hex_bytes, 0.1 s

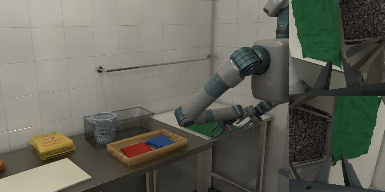R 650 685 1877, -41 71 57, -42 -71 57, 30. L 425 682 1714, -39 74 55, 43 67 -60, 30. Base. Camera 710, -1 24 97, 100 2 0

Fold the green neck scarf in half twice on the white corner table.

8007DD7FF800800800D5F7FD8237FF800800800D51800800800
